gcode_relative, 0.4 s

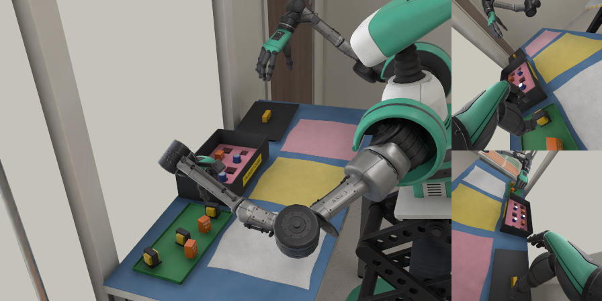R 517 -296 222, 0 0 -100, 41 91 0, 96, tips 15 -12 123, 21 106 124, 4 106 125, -13 107 122, -28 104 102. L 537 246 91, 1 -15 -99, -2 99 -15, 24, tips 15 -20 124, 15 -75 126, 7 -44 74, -10 -40 66, -21 -38 59. Base. Camera -8 1250 849, 38 -78 -49, -92 -39 -8

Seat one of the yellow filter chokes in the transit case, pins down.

T2 G91 G1 X-0.1 Y0.3 Z-12.0 A0.0 B0.0 C0.0 S24.8
